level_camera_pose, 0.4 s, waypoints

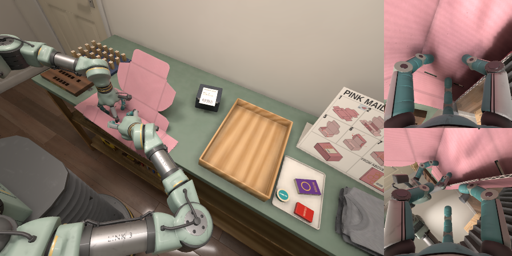R -241 594 451, -55 55 62, -46 42 -78, 58, tips 0 -39 146, 29 16 146, -34 20 146. L -320 663 563, 0 100 1, 42 1 -91, 62, tips 0 39 146, 34 -20 147, -33 -19 147. Base. Camera 680, 6 80 60, 100 -7 0
R440649363445555562454542422058t500500500i500500500m500500500 L420666391500600501542501409062t500500500i500500500m500500500 B500500500

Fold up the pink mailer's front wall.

R436646355448553567445538426068t500499500i515504501 L420668390500600501541500409064t500499501i501501501m499496502
